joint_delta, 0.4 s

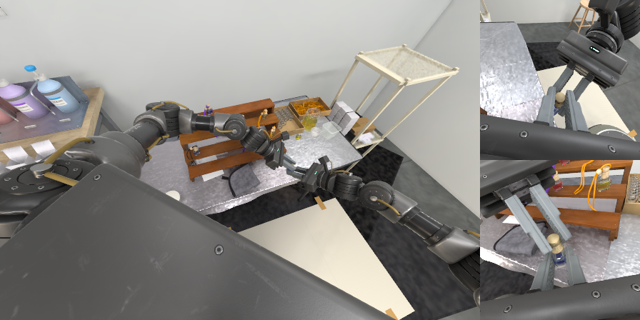R joints 53 33 -82 95 -22 1 -127, 527 -5 108, 21 86 -47, 97 -24 0, 18. L joints 62 32 -85 101 -29 -7 -117, 528 1 145, 20 -80 -57, -97 -24 0, 15. Torso joints 712. Camera 114 32 697, 51 26 -82, 45 -89 0

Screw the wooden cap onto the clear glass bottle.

R578452452364405720420482 L559460466376429716391485
